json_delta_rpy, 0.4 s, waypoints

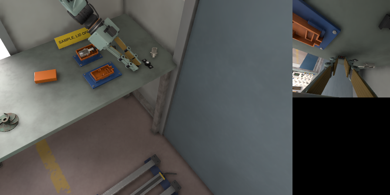R 860 375 28, 41 -65 -64, 84 54 0, 27. Camera 403 -267 835, 38 44 -81, 80 -59 6

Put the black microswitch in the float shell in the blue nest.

{"arm": {"position": {"x": -0.1, "y": -3.8, "z": 7.7}, "rotation": {"roll": 3.0, "pitch": 2.0, "yaw": -2.3}, "grip": 0.13}}
